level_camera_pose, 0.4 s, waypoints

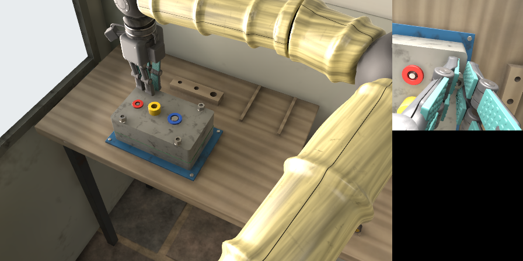R -110 603 637, 0 100 0, 59 0 80, 9. Camera 707, 0 77 63, 100 0 0
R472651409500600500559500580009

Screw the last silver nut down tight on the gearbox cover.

R473651409501600500600499509000
